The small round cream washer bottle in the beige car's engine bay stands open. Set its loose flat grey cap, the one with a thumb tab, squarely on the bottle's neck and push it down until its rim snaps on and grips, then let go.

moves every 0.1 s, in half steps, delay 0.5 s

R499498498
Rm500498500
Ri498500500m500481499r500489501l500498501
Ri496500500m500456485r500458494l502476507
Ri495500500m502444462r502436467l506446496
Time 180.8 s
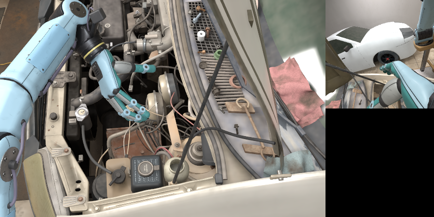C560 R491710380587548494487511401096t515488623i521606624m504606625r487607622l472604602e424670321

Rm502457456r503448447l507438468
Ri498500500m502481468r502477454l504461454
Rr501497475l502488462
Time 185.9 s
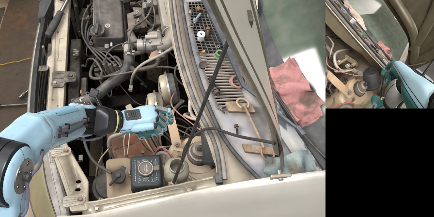C560 R497771384550586493582456537038t515511614i515583615m506544574r490540566l479539560e431666315

R473556470468466510500
R471558469468466510500
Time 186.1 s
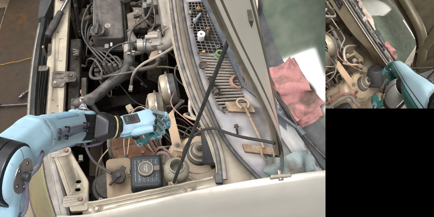C560 R494776383549587488579462549038t515511614i515583615m506544574r490540566l479539560e431666315

R471558468468466510500
R473554468471468509500
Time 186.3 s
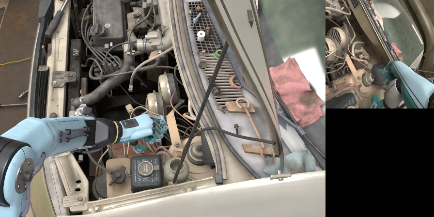C560 R492781380548586485574469560038t515511614i515583615m506544574r490540566l479539560e432667315

R477548469473472507500
R483534477481478507500
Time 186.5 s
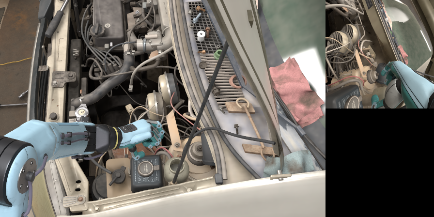C560 R490786378548586481568477569038t515511614i515583615m506544574r490540566l479539560e433667316

R489520487
R495506495
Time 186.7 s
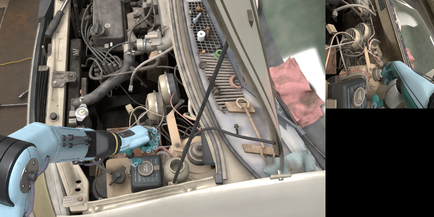C560 R488791375547585478561486578038t515511614i515583615m506544574r490540566l479539560e434668316

hold
hold
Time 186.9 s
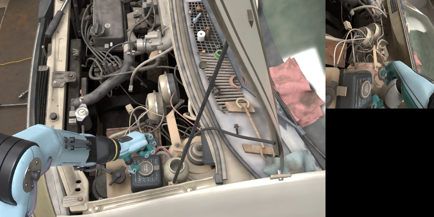C560 R486796372548584475554495584038t515511614i515583615m506544574r490540566l479539560e434668317

hold
hold
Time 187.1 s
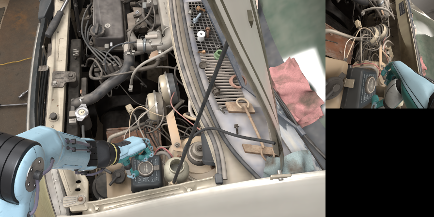C560 R485798371547584473550499587038t515511614i515583615m506544574r490540566l479539560e435669317

R498496499
hold
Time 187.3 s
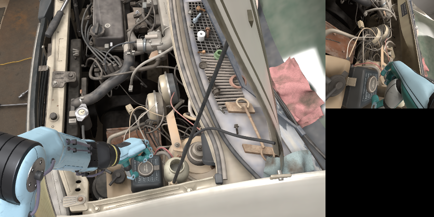C560 R485798371547584473550500587038t515511614i515583615m506544574r490540566l479539560e435669317

R499496498
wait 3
R509504496498500499500
R518510494
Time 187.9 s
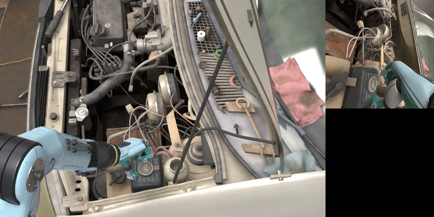C560 R485798371547584474550500587038t515511614i515583615m506544574r490540566l479539560e435669317

R520520493
R512526495
R505528497
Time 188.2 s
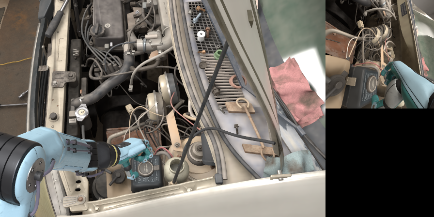C560 R485798371547584474550500587038t515511614i515583615m506544574r490540566l479539560e435669317

R500524500t499502497i500498497
R500516500t500506493i501495493
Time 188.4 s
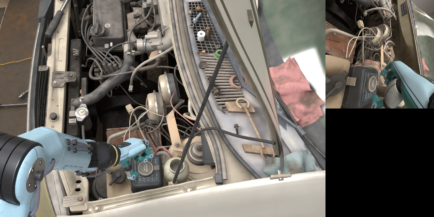C560 R486799370547584473550500587038t515511614i515583615m506544574r490540566l479539560e436669317

R498508499t501509493i501492493
Rt502510495i502491496
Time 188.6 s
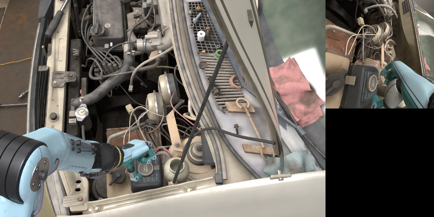C560 R488801370547584473550500587038t515511614i515583615m506544574r490540566l479539560e437671318

R499500498t501500500i500499499
Rt500505499i501494498m500500498r500500498l500500498
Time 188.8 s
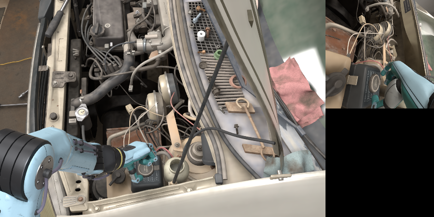C560 R488804370547584473550500587037t515511613i515582614m506544574r490540566l479539560e438672320

Rt501509498i502490497m500500497r500500497
Rt501513497i502487496m500500497l501500497
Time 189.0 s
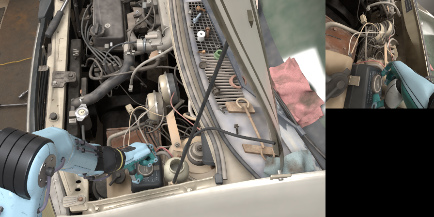C560 R488805370547584473550500587030t515516608i516578608m506544574r490540566l479539560e439673321

Rm500500497r500500497l501501497
Rt501513496m500500497r500500497
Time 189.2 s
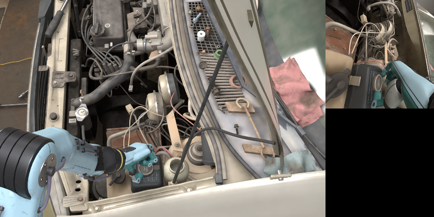C560 R488805370547584473550500587027t516518607i516576608m506544574r490540566l479539560e439673321

Rm500500497l501500498
Rm500500497r500500497l500500498
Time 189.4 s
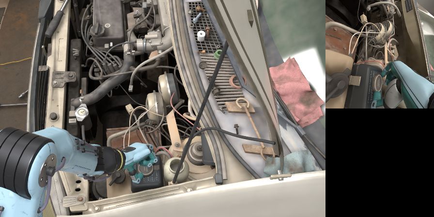C560 R488805370547584473550500587027t516518607i516576607m506544573r490540565l479539558e439673321

hold
Rm500500497r500501497l500500498
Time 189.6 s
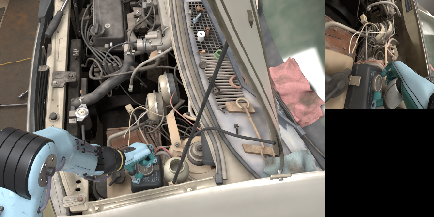C560 R488805370547584473550500587027t516518607i516576608m506544571r490540563l479539557e439673321

R498490499500502500500
R494472500500504500500m500500497r500501498l500501498
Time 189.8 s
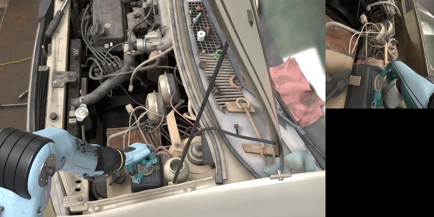C560 R488805370547584473550500587027t516518607i516576608m506544569r490540561l479540555e439673321

R493446504501512498500
R494422507501524498500
R498410508501536498500t500512496m500501499r499501499l500501499
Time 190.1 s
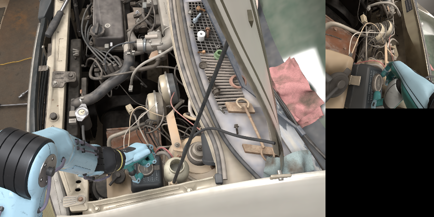C560 R488805370547584473550500587027t516518607i516576608m506544567r490540559l479540554e439673321

R504404507500544500500
R515406504500548500500
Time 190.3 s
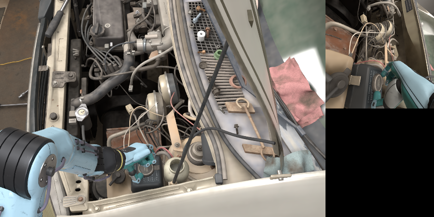C560 R488804370547584472550500587027t516518607i516576608m506544565r490541558l479540553e438672320

R527412501500548500500r500501499
R540420496499548502500
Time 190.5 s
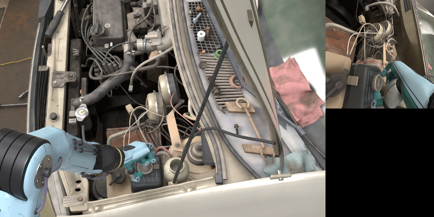C560 R487800370547584471553500585027t517518607i516576608m506544564r490541557l478541552e435669318

R552430493499548502500
R563440488500548500500
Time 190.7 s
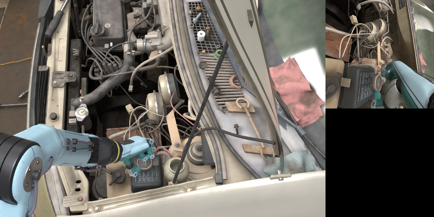C560 R487792371543584466562499578027t517518607i516576608m506544563r490542557l478541551e433666315

R573452482498546499500
R577466477498540499500e530516512
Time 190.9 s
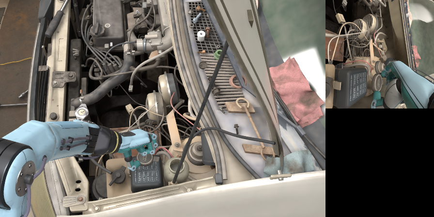C560 R488784371538584461573499569027t516518607i516576608m506545563r490542556l478542551e432665312

R571480475498532499500
R549488480500522500500
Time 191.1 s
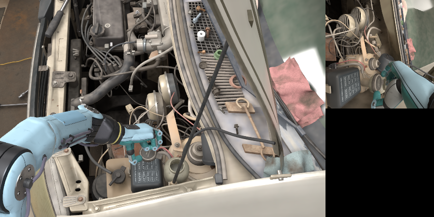C560 R492777370532584456582500558027t516518607i516576608m506545563r490543556l478542551e434664311

R528494489
hold
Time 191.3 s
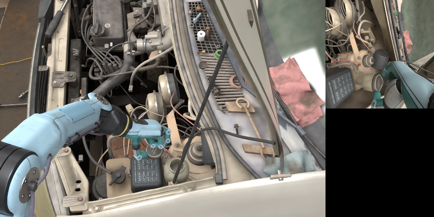C560 R497772369525584452589500545027t516518607i516576608m506545563r490543556l478542551e437665311

R501498498
hold
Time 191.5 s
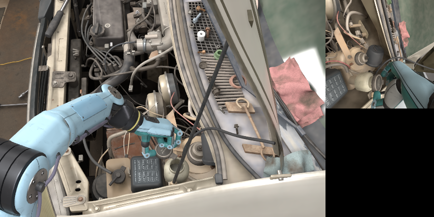C560 R504770367519584449594500535027t516518607i516576608m506545563r490543556l478542551e440666312

hold
R501510488
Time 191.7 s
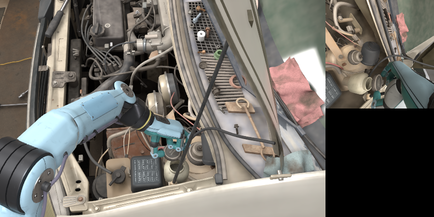C560 R508769366515584448596500528027t516518607i516576608m506545563r490543556l478542551e441667313

R502522476
R503536472501500498500
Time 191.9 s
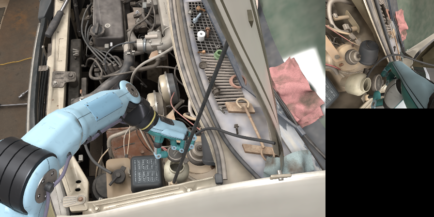C560 R509769366515584448596500528027t516518607i516576608m506545563r490543556l478542551e441667313

R502540476
R501538488
R500530492
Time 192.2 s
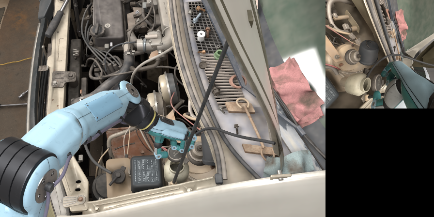C560 R509769365515584448596500528027t516518607i516576608m506545563r490543556l478542551e441667313

R499524498
R499518498
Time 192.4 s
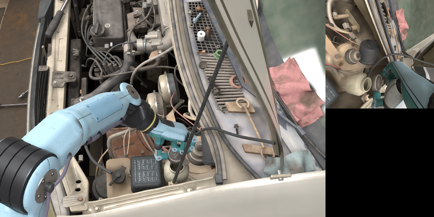C560 R509771363515584447596500528027t516518607i516576608m506545563r490543556l478542551e442667313

R498514499
R501512498t502513496i501493498
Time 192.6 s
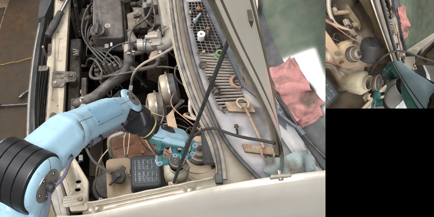C560 R509775362516584448596499528027t516518607i516576608m506545563r490543556l478542551e442668314

R502514499i500496500
R502516499t503513497
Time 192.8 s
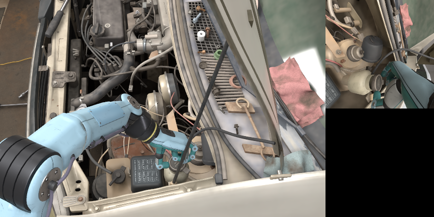C560 R509778361516584448596499528027t516518607i516576608m506545563r490543556l478542551e443669315

R504518499
hold
